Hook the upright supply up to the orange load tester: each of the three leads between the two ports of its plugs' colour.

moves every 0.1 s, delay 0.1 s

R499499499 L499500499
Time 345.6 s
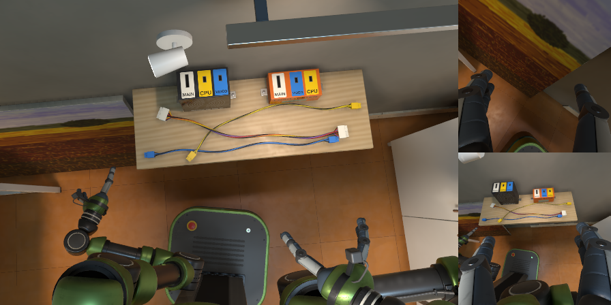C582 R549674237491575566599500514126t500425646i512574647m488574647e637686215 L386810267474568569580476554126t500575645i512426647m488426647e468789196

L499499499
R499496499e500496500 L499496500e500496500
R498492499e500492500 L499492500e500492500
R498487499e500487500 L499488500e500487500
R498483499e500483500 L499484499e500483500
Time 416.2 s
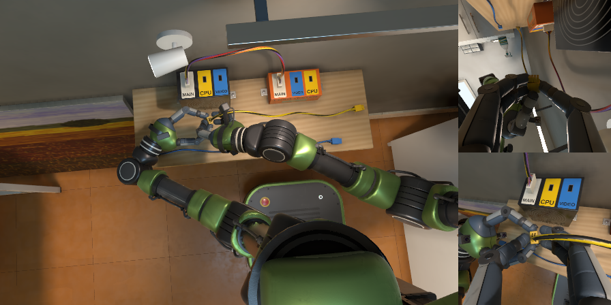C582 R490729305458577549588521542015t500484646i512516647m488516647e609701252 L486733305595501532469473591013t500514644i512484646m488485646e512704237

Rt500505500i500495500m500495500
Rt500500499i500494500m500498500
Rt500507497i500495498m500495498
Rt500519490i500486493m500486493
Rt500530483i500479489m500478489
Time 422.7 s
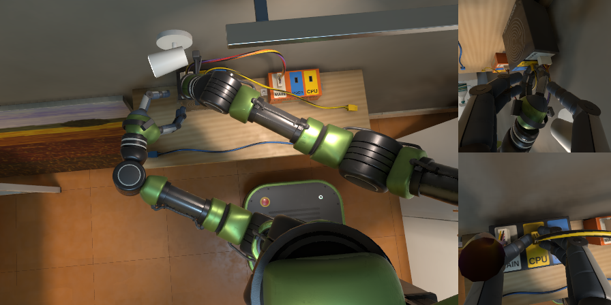C582 R484737337507588548599490504006t500490643i512513646m488513646e574675272 L465724315554550568440467573038t500528645i512473647m488473647e525705231

R503497499
hold
hold
hold
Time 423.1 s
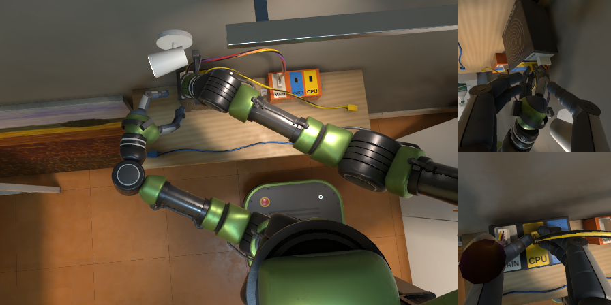C582 R484737337507588547599490504006t500490643i512513646m488513646e574676272 L464724315554550568440467573038t500528645i512473647m488473647e525706230

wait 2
Rt500515493i500487495m500487495
Rt500501500i500499500m500499500
Rt500499500i500501500m500501500
R502499499t500498500i500503500m500503500
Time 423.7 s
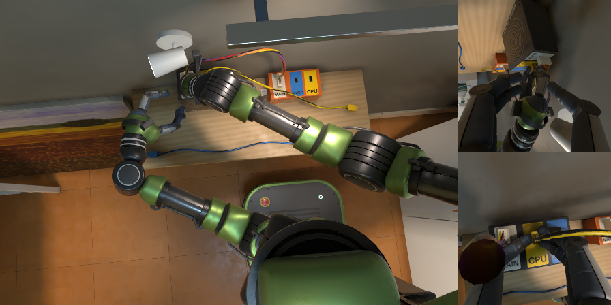C582 R484737337507588547599490504007t500489644i512513647m488513646e575676272 L465724315554550568440467573038t500528645i512473647m488473647e525705230

Rt500499499
hold
Rt500500499
hold
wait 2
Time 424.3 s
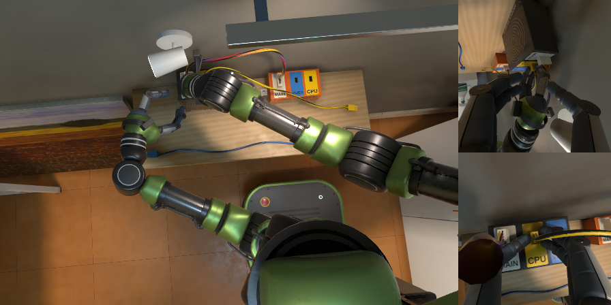C582 R485737337507588547599490504013t500486643i512516647m488516646e575676272 L465724315554550567440467573038t500528645i512473647m488473647e525705230

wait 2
R502497487 L494493486500501501500t500495500i500506500m500505500
R503495473t500496501i500505500m500504500 L489485473500502501500
R505495452t500487502i500510500m500510500 L490478456499505505500i500506500m500505500
R508495438t500488502 L498475447497510509500t500498499i500503499m500503499
R521497433499503500500 L517478451494516515500t500489496i500509497m500509497
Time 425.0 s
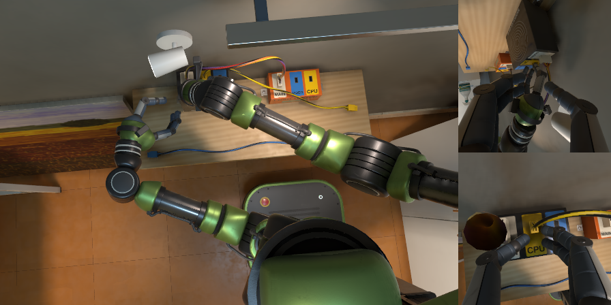C582 R485736329507588547599490504027t500478644i512522647m488522646e579682265 L462720307555552566443466575028t500524645i512478647m488478647e524705231

R537498438498507500500t500496501i500503500m500503500 L536484462492522520500t500497499i500503499m500503499
R557499451496511501500 L553492478491526524500t500491497i500508498m500508498
R571498465495514501500 L564497492491529526500t500504503i500496502m500497502
R580497475494516501500 L568500502493531527500
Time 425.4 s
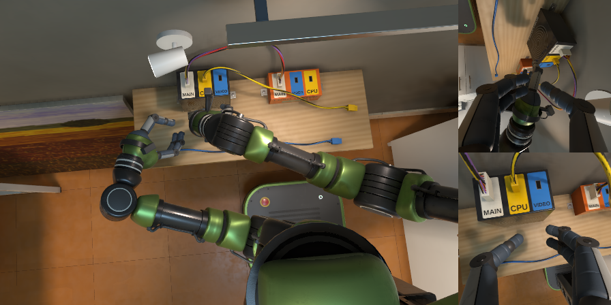C582 R494736311509589545600490499036t500473645i512526647m488526647e588691257 L470716295555566551464463586017t500517643i512484645m488483645e527705230

R583495482493518501500 L569502507494532527500
R585497491493519501500 L568504511496533527500i500498500
R585500500492519501500 L567505515498533528500t500501500m500499500
R584504510492520502500 L566505518501534528500
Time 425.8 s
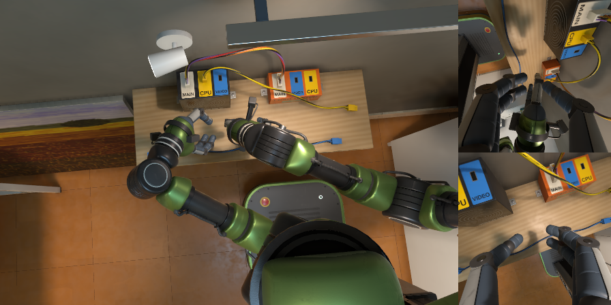C582 R520735304514592537598492482037t500472646i512527647m488526647e608701251 L492717297545585527507466594024t500521646i512480647m488480647e536705224

R584508518491520502500 L567504520503534528500
R582512523491521503500 L568503521506535528500
R582516526491521504500 L570503521509536528500
R580519526491522505500 L572501520512536527500
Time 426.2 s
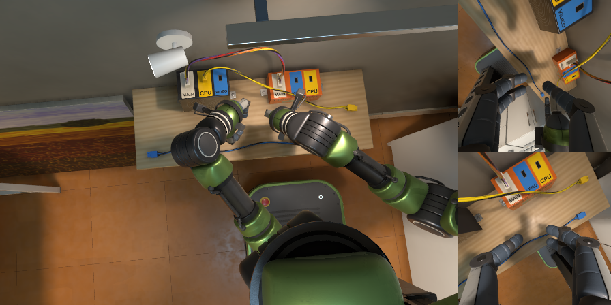C582 R549738310518596522591492459037t500472646i512527647m488526647e628705245 L514719304521597515555476580025t500522646i512480647m488480647e535703213

R580521526492522505500 L574499519514536526500
R579523524492523506500 L576496515517535524500
R579524522492524508500 L576494512519535522500
R577524518493524509500 L574492507519532518500
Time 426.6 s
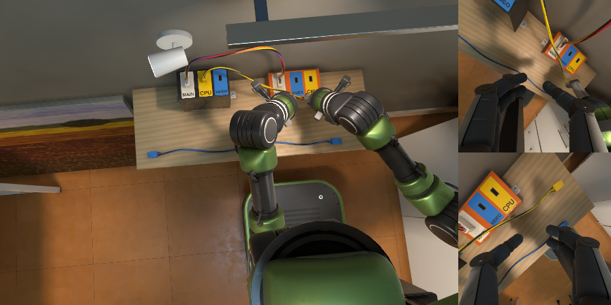C582 R575745318515598508579493439037t500472646i512527647m488526647e637705239 L537719310500597525587488548025t500522646i512480646m488480647e526703209

R573524514494524509500 L569491503518529515500
R564522510496522508500 L560490500516524511500
R553519507497519507500 L549491498514520508500
R535512503498512505500 L532494497510513505500
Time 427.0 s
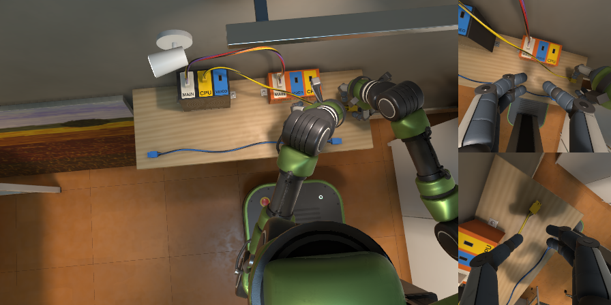C582 R595751322507600499563495423037t500472646i512527647m488526647e639705232 L556717312494591542598497521025t500522646i512480646m488480647e520703210

R518506501
L506499498
hold
hold
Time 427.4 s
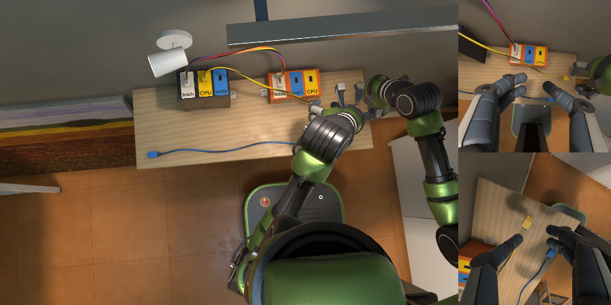C582 R603755323502600496555496417037t500472646i512527647m488526647e639705229 L564715312495586550600501509025t500522646i512480646m488480647e517703210

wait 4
R499500500 L499500499
hold
hold
R500499499
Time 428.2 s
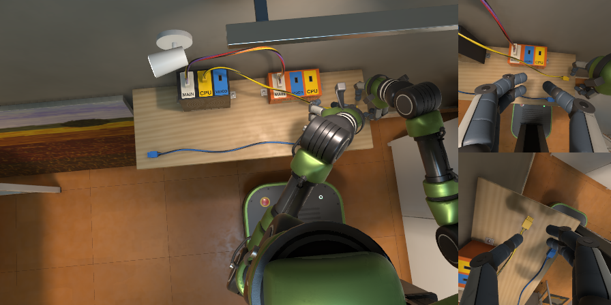C582 R603755324502600496555496417037t500472646i512527647m488526647e639705229 L564715312495586550600500509025t500522646i512480646m488480647e517703210

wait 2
L501499499
R501500500 L502499500 B500501500
R503500500 L503499500 B499502500
R504500501 L504500501 B498504500
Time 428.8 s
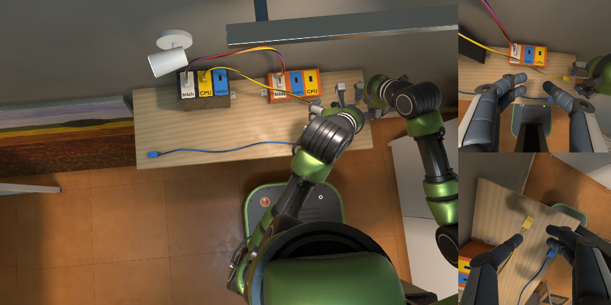C582 R603755324502600496555496417037t500472646i512527647m488526647e639705229 L564715312495586550600500509025t500522646i512480646m488480647e517703210

R505499502 L505500501 B498505500
R506499502 L506499502 B498506500
R508499503 L508499503 B497507500
R510499504 L509499504 B496508500
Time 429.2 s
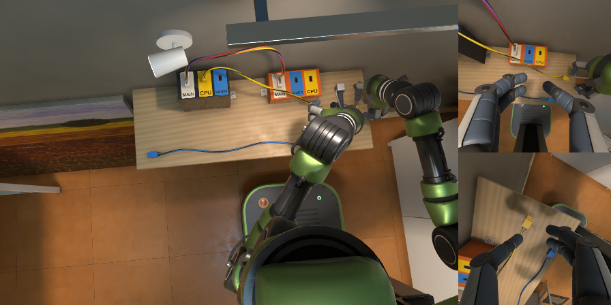C582 R603755323502600496555496417037t500472646i512527647m488526647e637705229 L564715311495586550600500509025t500522646i512480646m488480647e515703211

R511499505 L511500505 B496509500
R512499505 L512499505 B496510500
R513500506 L514500506 B496511500
R514500507 L514500506 B496512500
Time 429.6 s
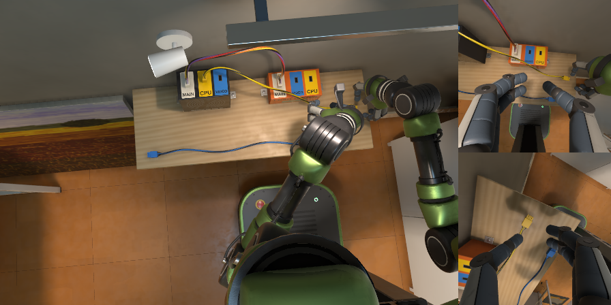C582 R603755323502600496555496417037t500472646i512527647m488526647e631705227 L563716311495586550600500509025t500522646i512480646m488480647e512704213

R516499508 L515499507 B495513500
R517499508 L516499508 B494513500
R517499508 L517499508 B494514500
R518499508 L519499508 B494514500
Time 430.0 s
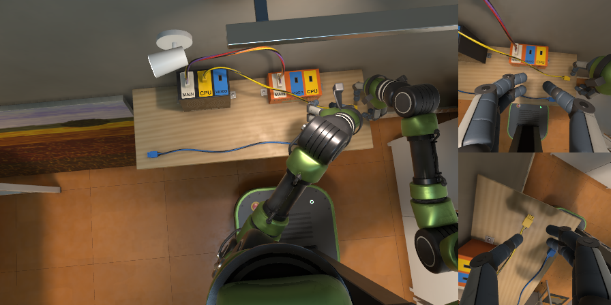C582 R602755323502600496555496417037t500472646i512527647m488526647e625705225 L563715311495586550600500509025t500522646i512480646m488480647e508705215

R519499509 L519500508 B494515500
R519499509 L520499509 B494515500
R520500509 L520500509 B494516500
R520500509 L520499509 B494516500
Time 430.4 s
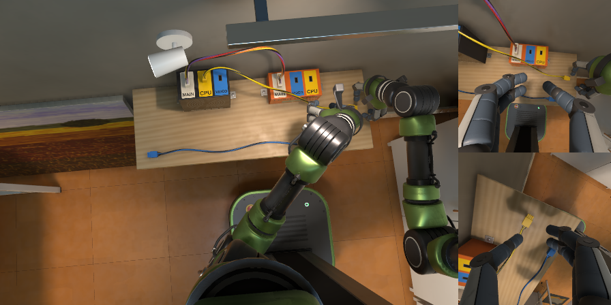C582 R602755323502600496555496417037t500472646i512527647m488526647e617705225 L563716311495586550600500509025t500522646i512480646m488480647e505705217

R520499509 L520499509 B494516500
R520499509 L520499509 B494515500
R520499510 L520499509 B493515500
R520500510 L520499509 B493515500
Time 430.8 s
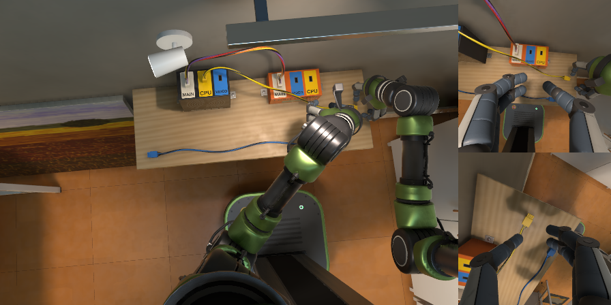C582 R602755323502600496555496417037t500472646i512527647m488526647e612705224 L563716311495586550600500509025t500522646i512480646m488480647e503705219

R520499509 L520499509 B494515500
R519499509 L519499509 B495515500
R518499509 L518500509 B494515500
R518500509 L517500509 B494514500
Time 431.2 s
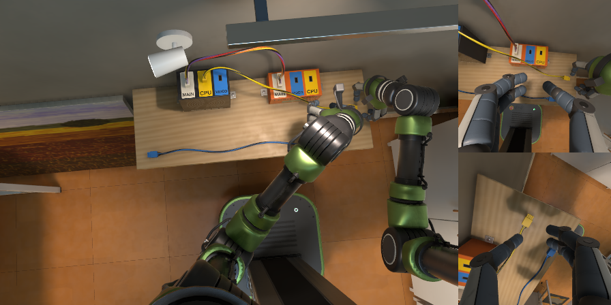C582 R602755323502600496555496417037t500472646i512527647m488526647e606705224 L563715311495586550600500509025t500522646i512480646m488480647e500705220

R517499507 L516499507 B495513500
R517499507 L516499506 B495512500
R515499507 L516499507 B495511500
R514499507 L514500506 B496511500
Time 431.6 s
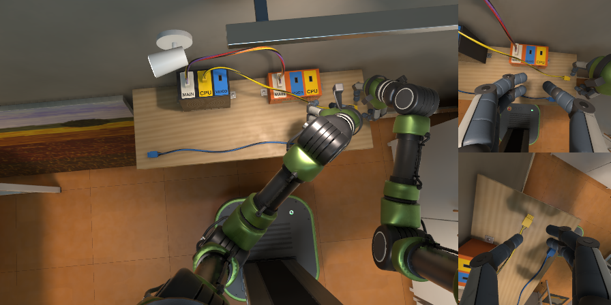C582 R602755323502600496555496417037t500472646i512527647m488526647e601705225 L563715311495586550600500509025t500522646i512480646m488480647e498705222

R513499506 L513499506 B497510500
R511499505 L511499505 B497509500
R510499504 L510500505 B497507500
R509500503 L509499503 B497506500
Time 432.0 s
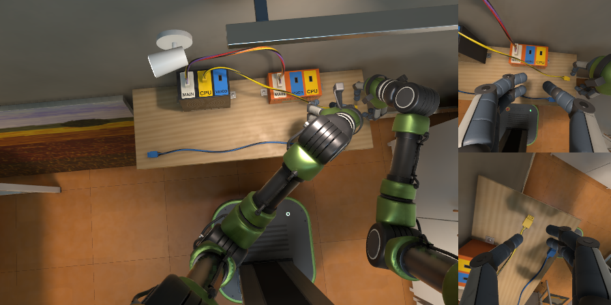C582 R602755323502600496555496417037t500472646i512527647m488526647e597705226 L563716312495587550600500509025t500522646i512480646m488480647e497704223

R508499503 L508499502 B497505500
R506499502 L506499501 B498505500
R504499501 L504499501
R502499501 B499502500
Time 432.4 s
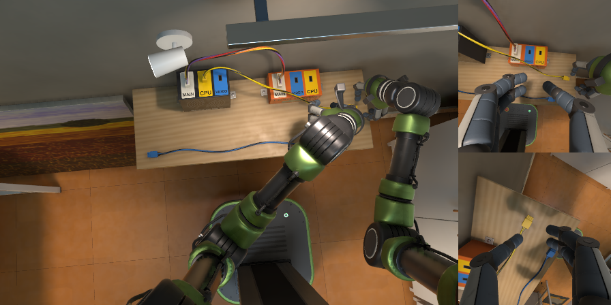C582 R603755323502600496555496417037t500472646i512527647m488526647e595705226 L564715311495586550600500509025t500522646i512480646m488480647e497703223

R501500501 L501500501
hold
hold
hold
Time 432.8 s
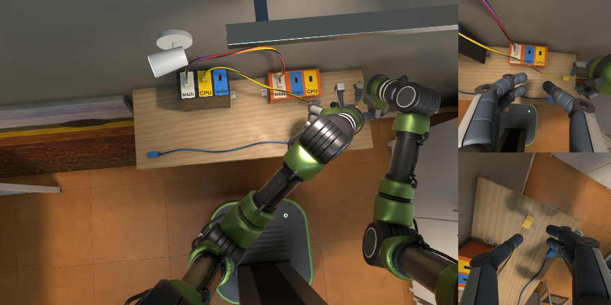C582 R603755323502600496555496417037t500472646i512527647m488526647e595705226 L564716311495586550600500509025t500522646i512480646m488480647e497703223

hold
hold
R500507500499511499500 L501505485
R500514501498522499500 L503511471
R500520503498531499500 L503516460
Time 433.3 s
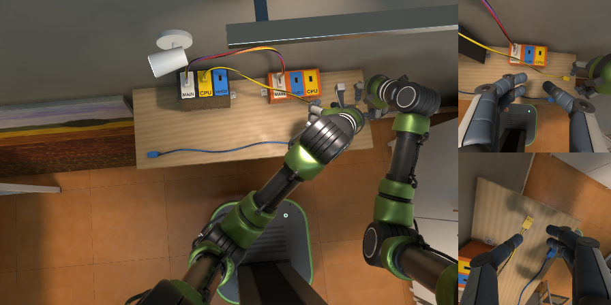C582 R603756324502600495551495414037t500472646i512527647m488526647e595705226 L564716310495586550600500509025t500522646i512480646m488480647e495704221

R499521506499534499500 L502516457
R498519507501531500500 L501514461
R497515508503526500500 L500512467
R498510506503517500500 L500508478
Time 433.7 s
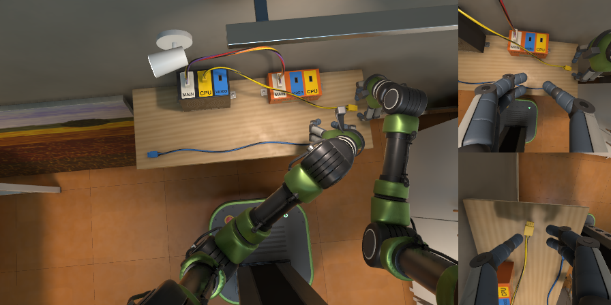C582 R603762325501600493522493403037t500472646i512527647m488526647e594705226 L565721298495586550600500509025t500522646i512480646m488480647e491705215

hold
R499502501501504500500
L499500497
hold
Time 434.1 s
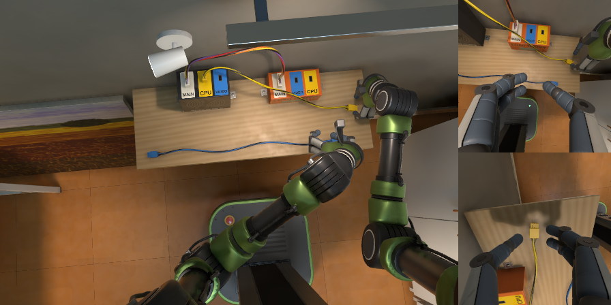C582 R603765327500600495507495400037t500472646i512527647m488526647e594705226 L565723293495586550600500509025t500522646i512480646m488480647e488705212

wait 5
R499499499 L499499499
hold
hold
R497505499
R495512499500500501500
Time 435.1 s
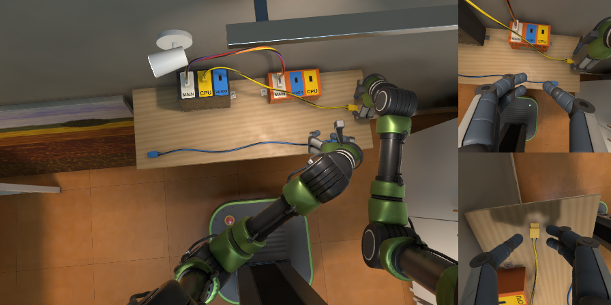C582 R603765327500600495506495400037t500472646i512527647m488526647e594705226 L565723293495586550600500509025t500522646i512480646m488480647e488705212

R494517498
R495519498
R496516498500500501500
R498513498t500505500i500496500m500496500
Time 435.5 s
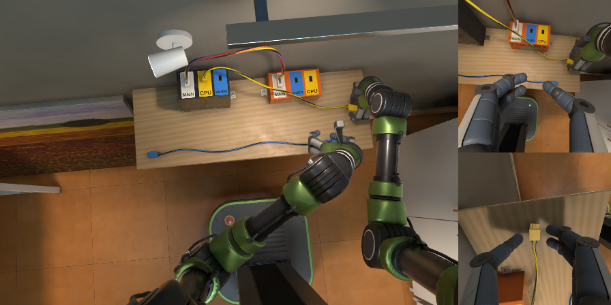C582 R601770327499600495506495400037t500472646i512527647m488526647e594705226 L565723293495586550600500509025t500522646i512480646m488480647e488705212

R499508499t500512500i500488500m500488500
Rt500512500i500488500m500488500
Rt500504499i500497499m500497499
R499501499t500512495i500491497m500491497
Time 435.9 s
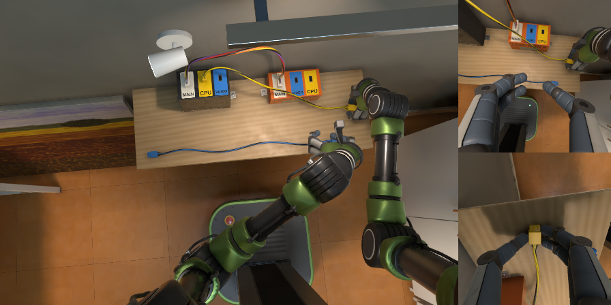C582 R601773327498600495506495400018t500482646i512518647m488517647e594705226 L565723293495586550600500509025t500522646i512480646m488480647e488705212

Rt500521490i500483493m500485494
Rt500525487i500478491m500480492
hold
hold
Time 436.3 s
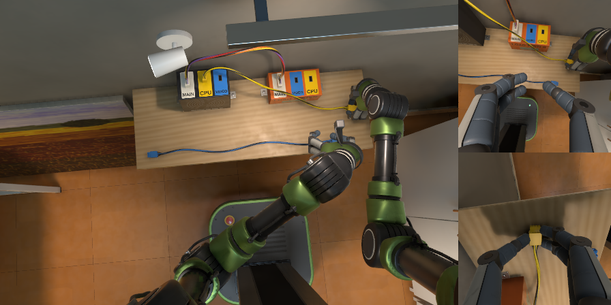C582 R601773327498600495506495400013t500486644i512517646m488515646e594705226 L565723293495586550600500509025t500522646i512480646m488480647e488705212

R498490494499500502500t500522489 L499500499500500499500
R495481489499501505500 L499500500500500498500
R490475484497501511500 L499500502500500497500
R485474482496502516500 L500500502500500497500
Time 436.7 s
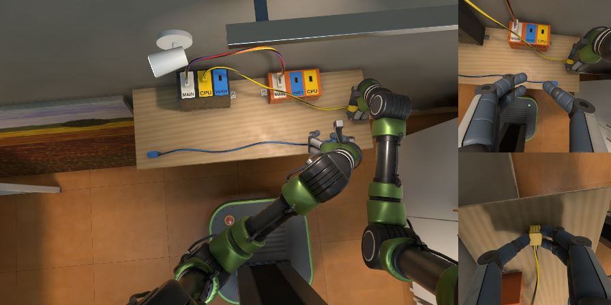C582 R599769324494600494506494400013t500486644i512517646m488515646e594705224 L565723293496587550600499509025t500522646i512480646m488480647e487705212

R481476482495501520500 L500500503500500497500
R478478484494500522500 L500501503500500496500
R476481487494499523500 L499501504500500496500
R475482488495498524500 L499501504500500496500
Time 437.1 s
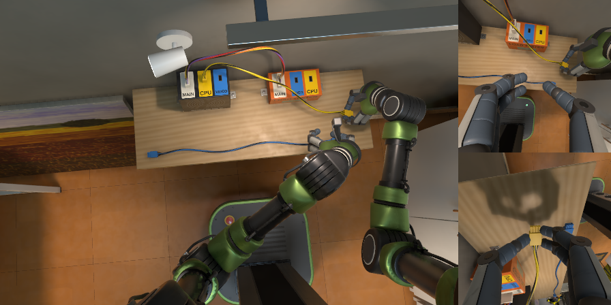C582 R594763319474596489507490401013t500486644i512517646m488515646e594705223 L565723294499587550599495509025t500522646i512480646m488480647e487705211

R475484489496497524500 L499501503500501496500
R474486490497497524500 L499501503500501496500
R475487491498496524500 L499501503500500496500
R475488491499496525500 L499500503500500496500
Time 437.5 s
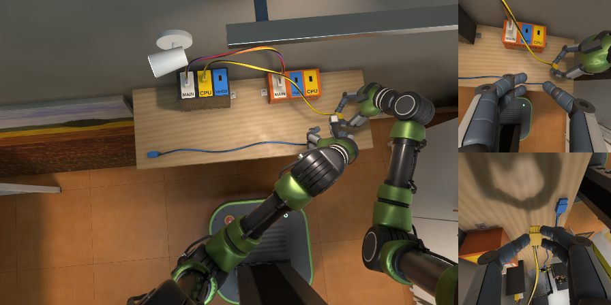C582 R584757316448584483513489402013t500486644i512517646m488515646e595705224 L565724296504587550599491509025t500522646i512480646m488480647e486705211

R477488492500496525500m500480491 L500500503
R478487493501496525500 L500500503500500497500
R480487494502497524500 L500501503500500497500
R482486495503498524500 L499501503500500497500
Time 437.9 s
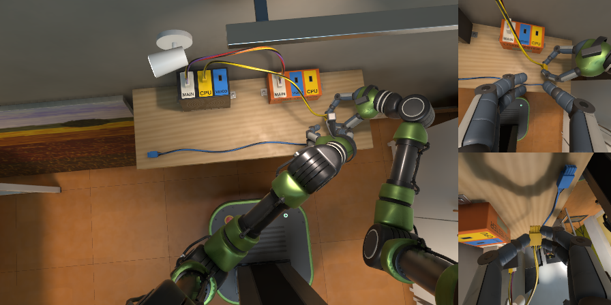C582 R577754314430569481519493402013t500486644i512517646m488515646e595705225 L565724297506587549599488509025t500522646i512480646m488480647e486705211

R484485496504499524500 L499501502500500497500
R486484497505499524500 L499500502501500497500
R489483499505500524500 L500500501
R491483500505501523500 L500500501500500498500
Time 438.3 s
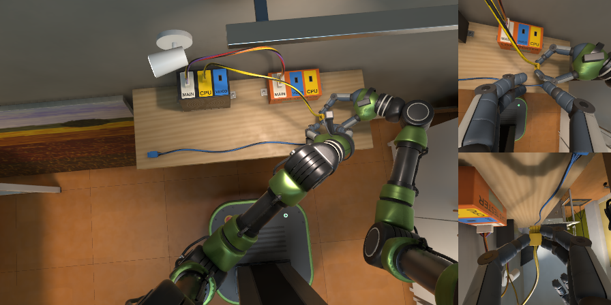C582 R572749313415549482522503402013t500486644i512517646m488515646e596705225 L565725298509586550598484509025t500522646i512480646m488480647e485705210

R494484501505502521500
R497487501505503517500t500521490 L499499500500500499500
R498491501504503512500 L499499500
hold
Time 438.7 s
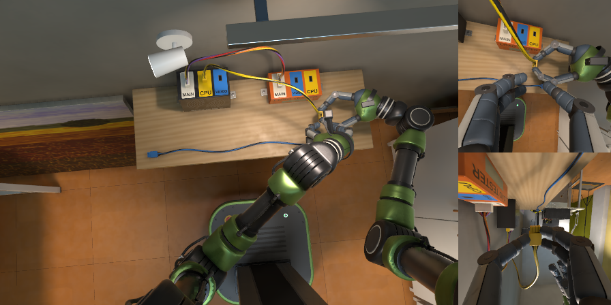C582 R570744314406530486518512402013t500486644i512517646m488515646e596705226 L566725299510586549598483509025t500522646i512480646m488480647e485705210

R499497499
R499498499500500501500
hold
hold
hold
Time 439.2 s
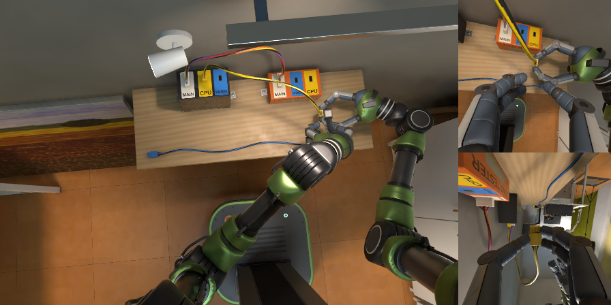C582 R570743314404527488516514402013t500486644i512517646m488515646e596705226 L566725299511586550598483509025t500522646i512480646m488480647e485705210

L499506506501502499500
L499513514503503499500
L499522522504504498500
L500527527505505498500
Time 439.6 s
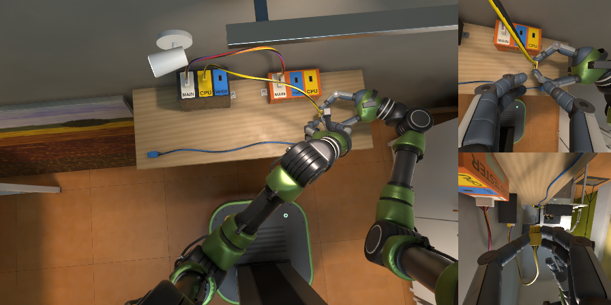C582 R570743314404527488516514402013t500486644i512517646m488515646e596705226 L566727302512585551598482506025t500522646i512480646m488480647e485705210

L501530526
L502529522
L502523515
L502517510t500495500i500504500m500505500
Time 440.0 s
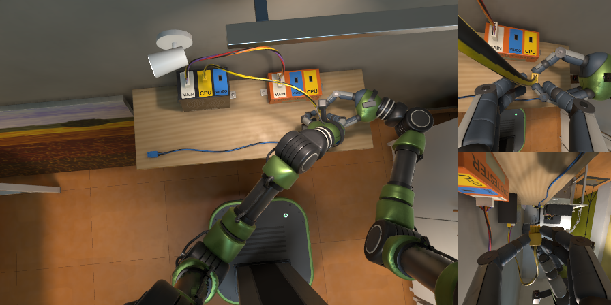C582 R570743314404527488516514402013t500486644i512517646m488515646e596705226 L566737311515583553598481502025t500522646i512480646m488480647e487705213

L501510506i500505500
L501506503t500494500m500505500
Lt500494500i500505500m500506500
Lt500494500i500505500m500505500
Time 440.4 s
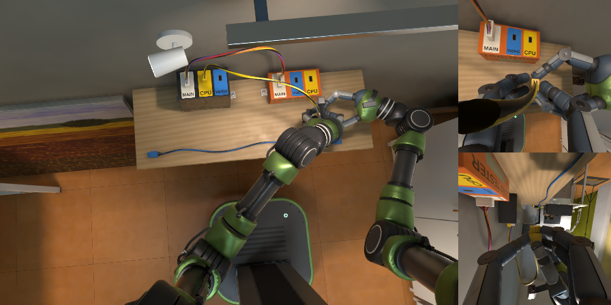C582 R570743314404527488516514402013t500486644i512517646m488515646e596705226 L567740312515583553598481502014t500516646i512484647m488485647e488705214

Lt500494500i500505500m500506500
Rt500520491i500478490m500479490 Lt500500499i500502500m500501500
Lt500488494i500509496m500510495
Lt500476487i500518492m500519491
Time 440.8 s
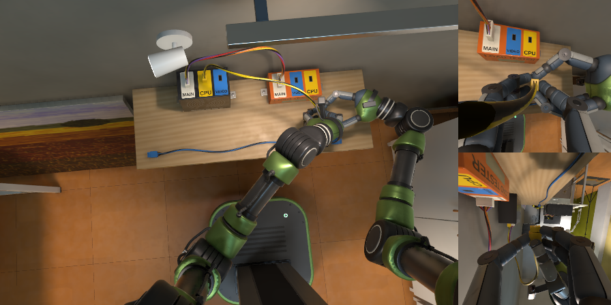C582 R570743314404527488517514402013t500485644i512516646m488515645e596705226 L567740312515583553598481502010t500514646i512487647m488487648e488705214

Rt500516493i500484493m500484493 Lt500469481i500524488m500525487
R500500499t500506498i500494498m500495498 Li500524488
R501500499t500499500i500501500m500501500
R502500499t500498500i500502500m500502500
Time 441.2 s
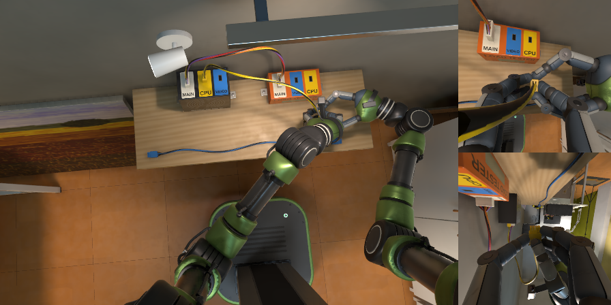C582 R570743314404527488516514402016t500484644i512517646m488516646e596705226 L567740312515583553598481502006t500511644i512488646m488488646e488705214

R503500499t500497500i500503500m500503500 Lt500472483
R508500499t500496500i500504500m500503500
R513501500t500490500i500509500m500510500
R519502500t500490501m500509501
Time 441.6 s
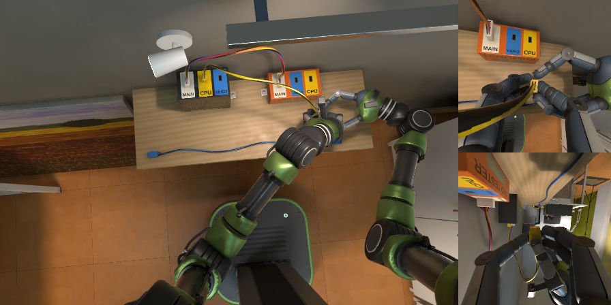C582 R571743314404527488516514402023t500480644i512521646m488520646e597705227 L567740312515583553598481502006t500511644i512488646m488488646e488705214

R522503500 L499499499
R519502500t500496501i500503501
Rm500502500
R505500499i500501500
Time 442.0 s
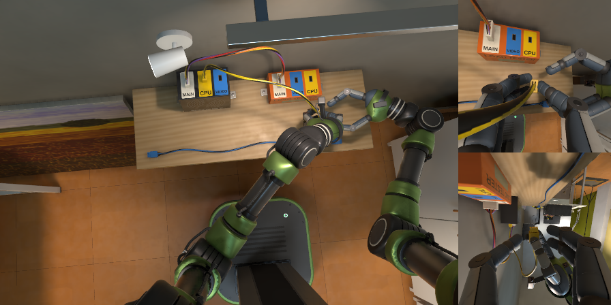C582 R578744314404526488516514402039t500471645i512528647m488527647e599705229 L567740312515583553598481502006t500511644i512488646m488488646e488705214

hold
hold
Lt500473484i500525487m500525487
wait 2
R504500501501505498500 L499504509499499503500
